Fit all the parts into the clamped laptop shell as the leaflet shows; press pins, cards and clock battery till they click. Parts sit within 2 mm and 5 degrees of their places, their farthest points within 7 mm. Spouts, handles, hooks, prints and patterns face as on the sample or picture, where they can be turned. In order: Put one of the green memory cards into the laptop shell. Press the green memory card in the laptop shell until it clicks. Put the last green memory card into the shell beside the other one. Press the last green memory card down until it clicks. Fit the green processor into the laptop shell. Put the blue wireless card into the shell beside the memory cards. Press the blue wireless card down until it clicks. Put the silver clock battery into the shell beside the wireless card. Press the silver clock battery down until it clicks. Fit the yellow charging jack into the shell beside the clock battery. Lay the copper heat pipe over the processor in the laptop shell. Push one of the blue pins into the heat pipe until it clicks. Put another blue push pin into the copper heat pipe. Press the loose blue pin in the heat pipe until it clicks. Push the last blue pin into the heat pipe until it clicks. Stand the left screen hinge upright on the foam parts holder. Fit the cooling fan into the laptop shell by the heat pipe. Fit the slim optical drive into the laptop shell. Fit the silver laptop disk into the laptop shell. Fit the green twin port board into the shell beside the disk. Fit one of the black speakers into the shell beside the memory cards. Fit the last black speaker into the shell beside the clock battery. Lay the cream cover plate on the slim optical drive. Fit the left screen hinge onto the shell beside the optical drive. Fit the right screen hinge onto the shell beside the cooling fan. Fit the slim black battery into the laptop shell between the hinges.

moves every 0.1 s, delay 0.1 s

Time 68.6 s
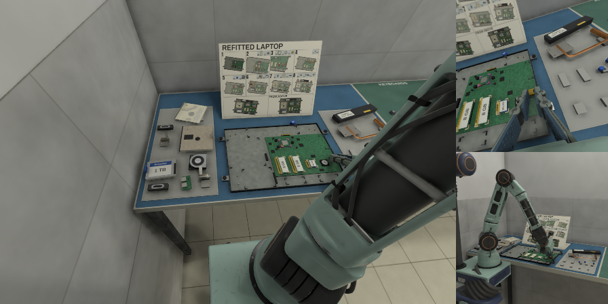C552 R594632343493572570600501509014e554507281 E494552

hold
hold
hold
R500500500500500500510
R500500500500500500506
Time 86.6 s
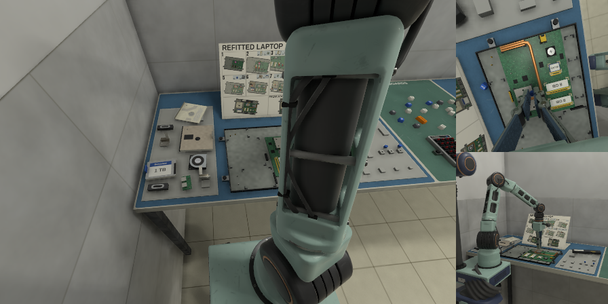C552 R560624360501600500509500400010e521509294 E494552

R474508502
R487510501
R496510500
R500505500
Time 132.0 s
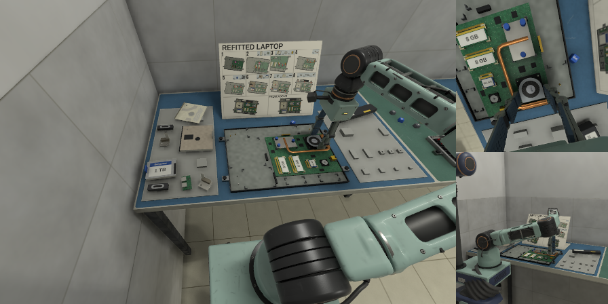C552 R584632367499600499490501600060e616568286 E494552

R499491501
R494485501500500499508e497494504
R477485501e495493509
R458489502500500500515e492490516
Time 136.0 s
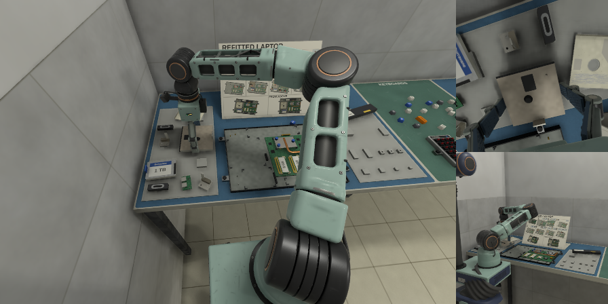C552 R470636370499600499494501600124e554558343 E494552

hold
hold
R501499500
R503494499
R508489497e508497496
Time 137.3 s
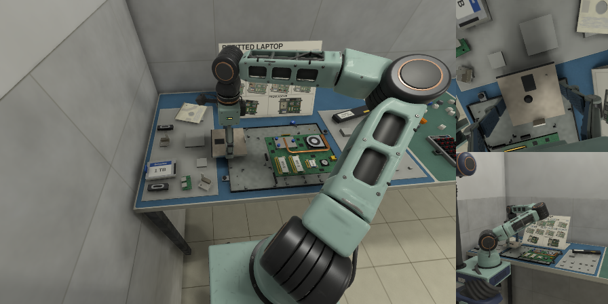C552 R503630359499600500492500600123e582555327 E494552

R534505488499499499500
R524509492e518508486
R513510496
R504509498
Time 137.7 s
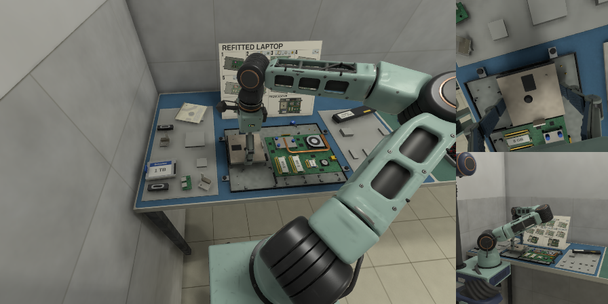C552 R516633355499600499490501600123e595556316 E494552

R500505500
hold
hold
hold
R498503500500500501500
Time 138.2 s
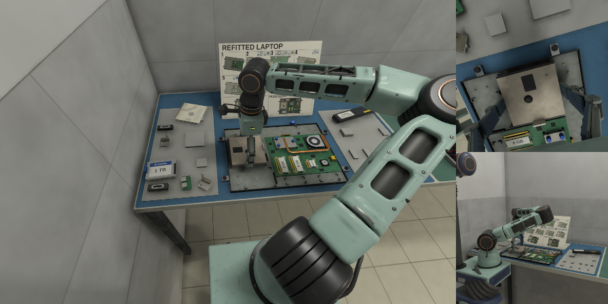C552 R517635354499600499490501600123e595558316 E494552

R497506500
R499507500
R500507500
R500507500
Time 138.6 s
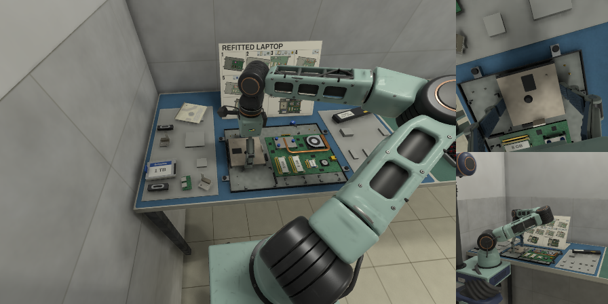C552 R516637355498600499490501600123e595559317 E494552

R500507500
R500508500
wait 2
R500505500
R500503499
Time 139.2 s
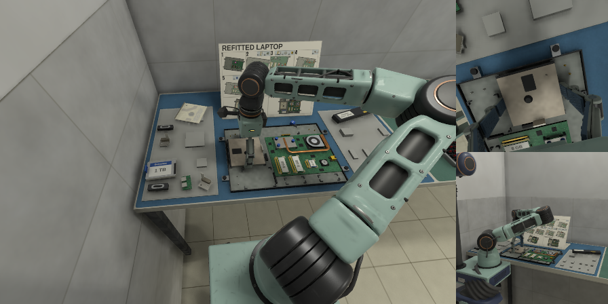C552 R516637355498600499490501600124e595559317 E494552

R500501499
R500500499500500500510
R499499500500500500505
hold
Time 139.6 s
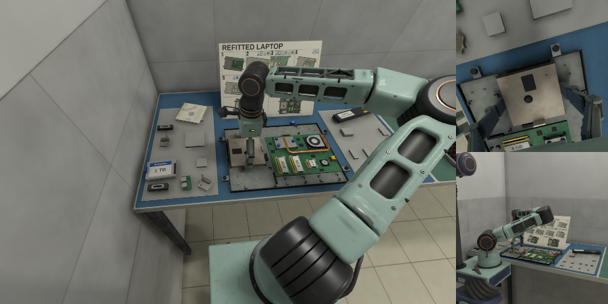C552 R516637354498600499491501600126e595558316 E494552

R500499500
R500499500
R500492500
R496484499500500500492e498496500
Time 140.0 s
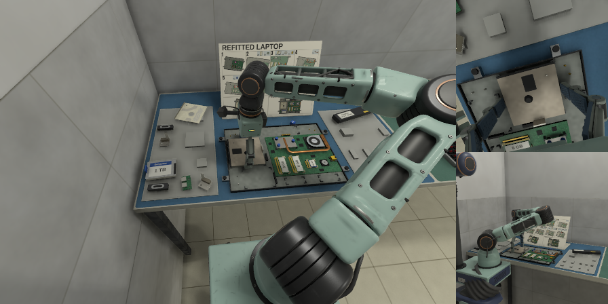C552 R516637354498600499491501600129e595558317 E494552

R480482497500499500500
R461484495500499500489
R451488494500499500500e464487526
R448491492499499500489e460491528
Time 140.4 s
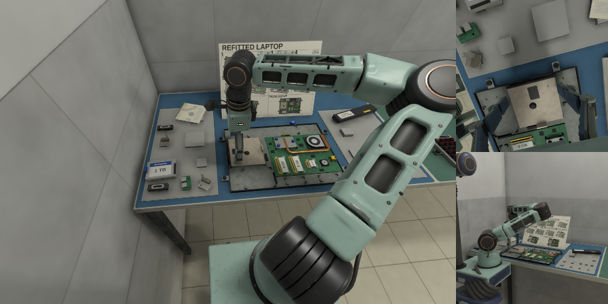C552 R505629353499600499489501599112e589554320 E494552

R448493491500499500500e458492526
R449493489500499500489e458491521
R449492487e456491519
R449493486500498501490e456493516
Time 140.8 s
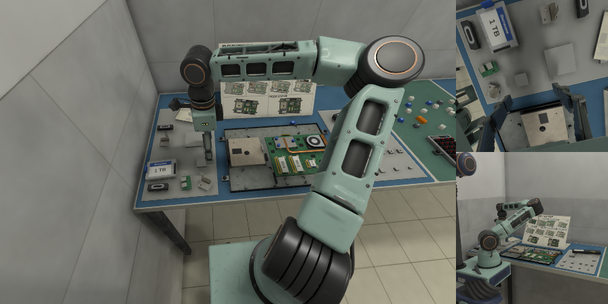C552 R482626348500600498488502599096e570549332 E494552

R450493484e456494513
R451493482500499501491e455494510
R452493480500499500500e455495508
R455495481500499500494e457497505
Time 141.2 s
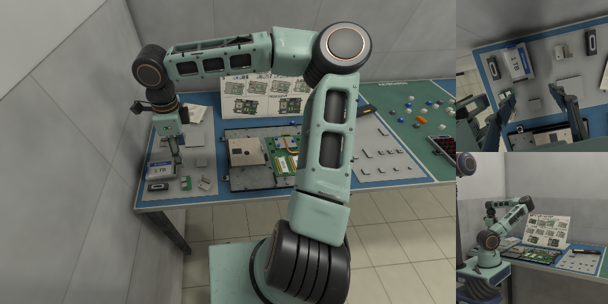C552 R458622340501600498486502599081e544546338 E494552

R463500484500499501500e464499503
R473506488500499501500e475502503
R486509494
R495510498
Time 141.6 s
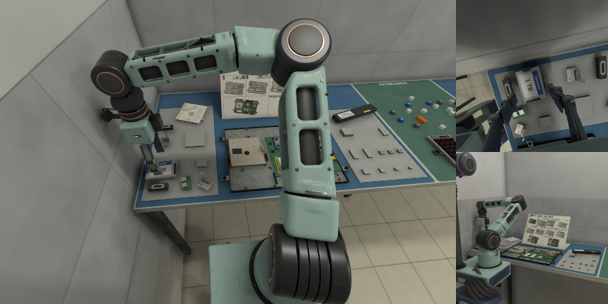C552 R445624334501600498485502599077e532546339 E494552

hold
hold
hold
R500507501
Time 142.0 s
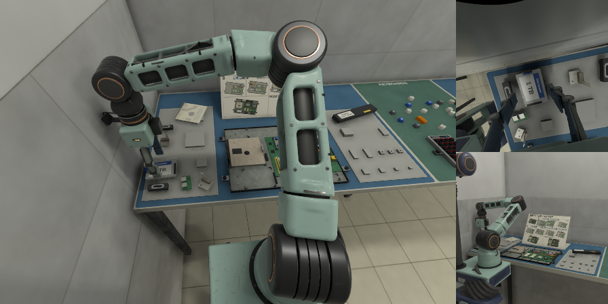C552 R445625334500600498485502599077e532546340 E494552

R499513501
R499515500501500500500
R500513500
R500510500
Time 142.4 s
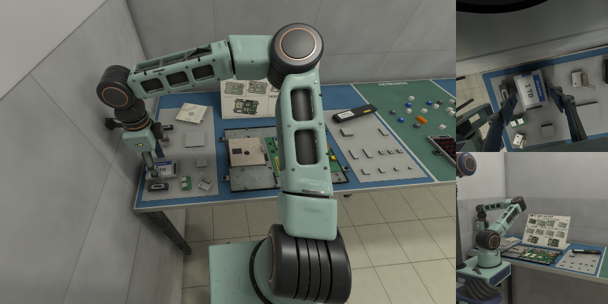C552 R445631334500600499485501599077e531548341 E494552

R500506500
R500502500
hold
R500500500500500500482
R500500500e502504502
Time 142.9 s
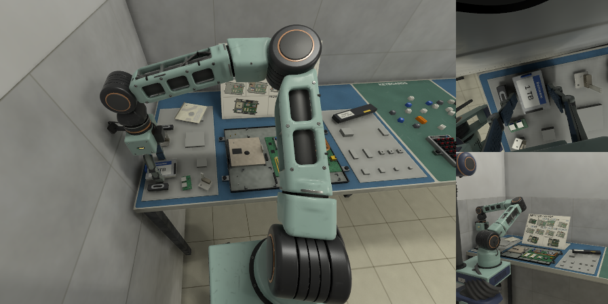C552 R445633334500600499485501599077e531548341 E494552

hold
hold
hold
hold
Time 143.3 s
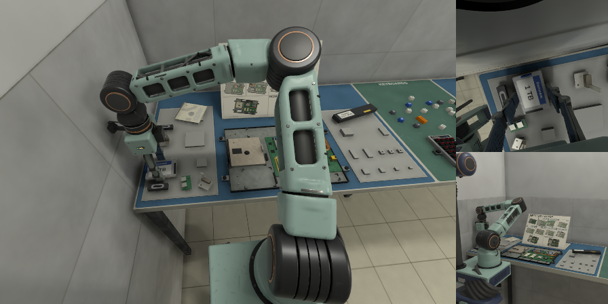C552 R445633334500600499485501599067e531549341 E494552

R500499500
R501492500500500500490
R503484500
R513474499
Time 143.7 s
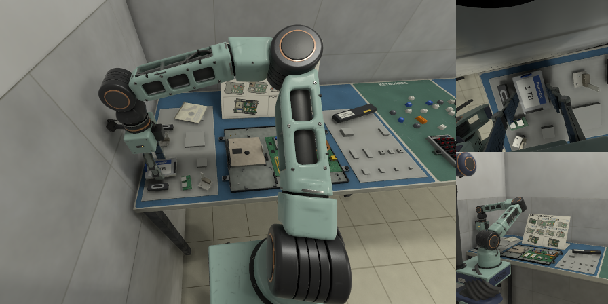C552 R445630334500600499485501599067e532549341 E494552

R524468498e526486491
R537473497e538489490
R545484496499501500500e545493488
R550492495e549496485
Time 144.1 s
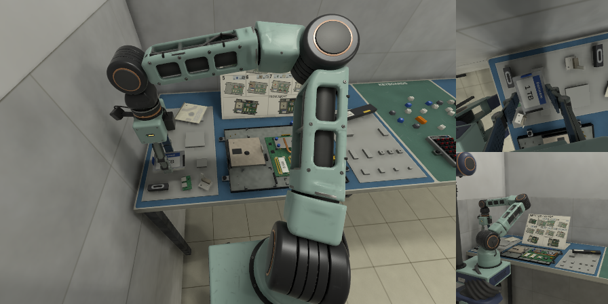C552 R457619333499600499485500599067e543543337 E494552

R552497495499501499500e549500484
R552499496e549504483
R551500496499502499500e548507480
R552500495e548509477
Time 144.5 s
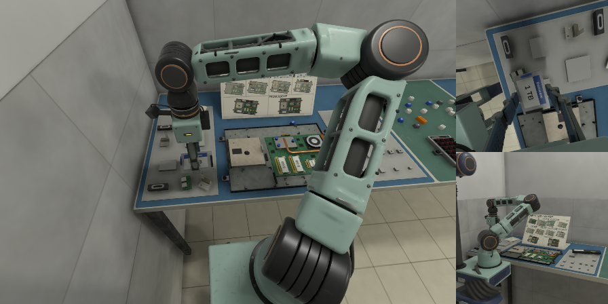C552 R480617332498600499486501599067e565543330 E494552

R552499495e548512474
R552499495500501499500e546514471
R552500495e544516468
R551502496499501499500e542519466
